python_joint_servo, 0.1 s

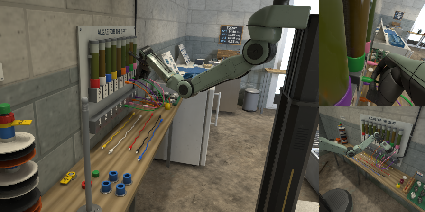R joints 25 50 73 -29 -89 73, 757 -407 1026, 41 -6 -91, -14 -99 0, 0, tips 21 44 127, 25 68 130, 8 52 82, -14 50 73. Torso joints 593. Camera 253 1183 1400, 20 -93 -31, -97 -23 5
arm.servo_j([0.434, 0.868, 1.280, -0.499, -1.556, 1.277])
arm.gripper.move(0.000)
arm.move_thumb(0.021, 0.044, 0.127)
arm.move_index(0.025, 0.068, 0.130)
arm.move_middle(0.008, 0.052, 0.082)
arm.move_ring(-0.014, 0.050, 0.073)
torso.move(0.593)

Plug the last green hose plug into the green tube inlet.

arm.servo_j([0.454, 0.845, 1.371, -0.457, -1.589, 1.194])
arm.gripper.move(0.019)
arm.move_thumb(0.022, 0.029, 0.129)
arm.move_index(0.023, 0.084, 0.130)
arm.move_middle(0.008, 0.052, 0.089)
arm.move_ring(-0.014, 0.049, 0.079)
